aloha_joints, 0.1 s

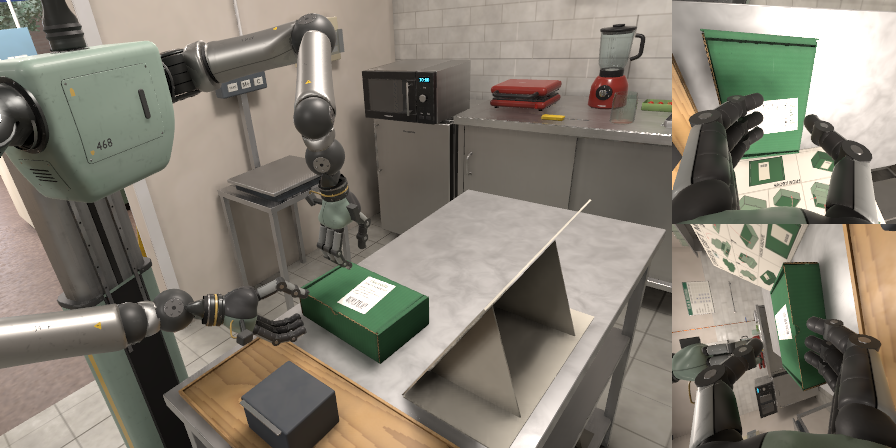R joints 29 48 -87 115 25 -17 -143, 484 -17 981, 69 65 -31, -20 -25 -95, 49, tips 0 -34 145, 23 34 147, 0 32 147, -23 32 147. L joints 102 22 -119 99 -72 1 52, 530 157 1024, 6 16 -98, 39 90 18, 47, tips 0 33 145, 23 -32 147, 0 -32 147, -23 -32 147. Torso joints 884. Base. Camera 917 -616 1516, -43 79 -44, 90 42 -11
[1.772, 0.379, -2.083, 1.724, -1.256, 0.015, 0.909, 0.37, 0.000, 0.033, 0.145, 0.023, -0.032, 0.147, 0.000, -0.032, 0.147, -0.023, -0.032, 0.147, 0.508, 0.846, -1.524, 1.999, 0.444, -0.303, -2.490, 0.39, 0.000, -0.034, 0.145, 0.023, 0.034, 0.147, 0.000, 0.032, 0.147, -0.023, 0.032, 0.147, 0.884, 0.000, 0.000, 0.000]

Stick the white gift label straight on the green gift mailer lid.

[1.831, 0.471, -2.085, 1.799, -1.281, 0.032, 0.881, 0.40, 0.000, 0.035, 0.145, 0.023, -0.033, 0.146, 0.000, -0.033, 0.147, -0.023, -0.033, 0.147, 0.635, 0.962, -1.519, 2.121, 0.188, -0.344, -2.368, 0.40, 0.000, -0.035, 0.145, 0.023, 0.033, 0.147, 0.000, 0.033, 0.147, -0.023, 0.032, 0.147, 0.885, 0.000, 0.000, 0.000]
